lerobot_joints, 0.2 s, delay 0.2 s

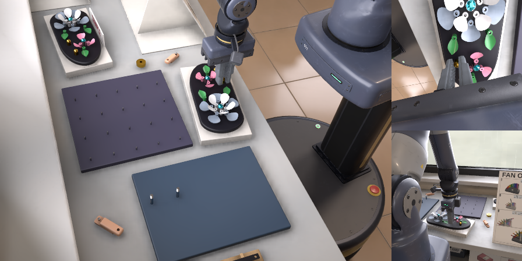R joints 11 43 114 0 23 84, 387 -62 56, 0 0 -100, 100 -8 0, 10. Torso joints 540. Base. Camera 863 580 815, -35 -53 -77, -88 47 7
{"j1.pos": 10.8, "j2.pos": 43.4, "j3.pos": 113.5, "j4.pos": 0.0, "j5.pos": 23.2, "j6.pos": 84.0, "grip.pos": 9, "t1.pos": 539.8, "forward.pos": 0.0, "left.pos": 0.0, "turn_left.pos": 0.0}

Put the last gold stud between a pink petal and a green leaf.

{"j1.pos": 10.7, "j2.pos": 44.1, "j3.pos": 113.4, "j4.pos": 0.0, "j5.pos": 22.6, "j6.pos": 84.0, "grip.pos": 0, "t1.pos": 539.7, "forward.pos": 0.1, "left.pos": 0.2, "turn_left.pos": 0.0}
